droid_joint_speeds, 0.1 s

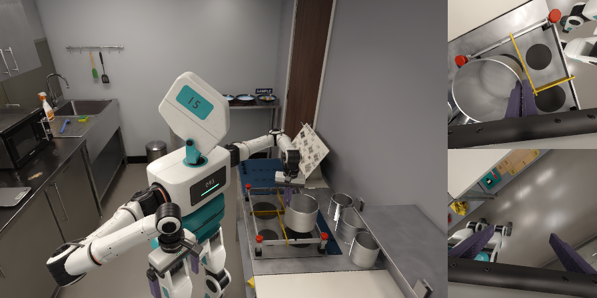R joints 110 74 -77 120 -68 114 -128, 330 -330 310, 0 0 -100, 0 -100 0, 128. L joints 95 80 -82 129 -82 99 -11, 329 328 200, 0 0 -100, -88 -48 0, 2. Torso joints 400. Base. Camera 781 -631 1046, -58 66 -47, 75 66 -1

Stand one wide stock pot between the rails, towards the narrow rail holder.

[-0.01, 0.00, -0.01, -0.02, -0.01, 0.00, -0.02, 0.00, -0.29, -0.01, -0.17, 0.01, -0.34, -0.31, -0.02, 1.00, 0.000, 0.000, 0.000, 0.00]
